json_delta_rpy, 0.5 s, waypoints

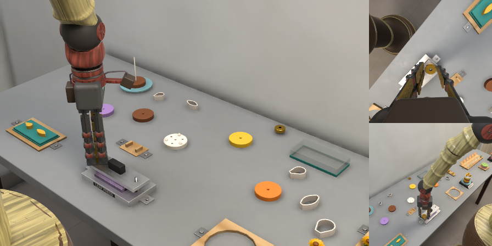R 440 224 62, 0 0 -100, 67 74 -1, 37. Base. Camera -143 -642 737, 60 61 -51, 70 -71 -3

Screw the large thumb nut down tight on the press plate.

{"arm": {"position": {"x": 0.3, "y": 0.0, "z": -0.1}, "rotation": {"roll": 0.0, "pitch": 0.0, "yaw": -0.1}, "grip": 0.00}}
